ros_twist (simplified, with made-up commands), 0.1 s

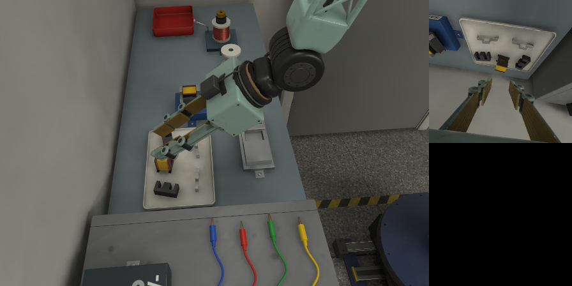R 979 -87 123, 76 -5 -65, 3 100 -5, 54. Base. Camera 883 379 696, -2 -62 -79, -100 7 -2

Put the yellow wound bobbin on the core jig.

twist: {linear: {x: 0.036, y: -0.026, z: -0.069}, angular: {x: 0.06, y: -0.17, z: -0.40}}
gripper: {position: 0.054}
cmd_vel: {linear: {x: 0.000, y: 0.000}, angular: {z: 0.00}}
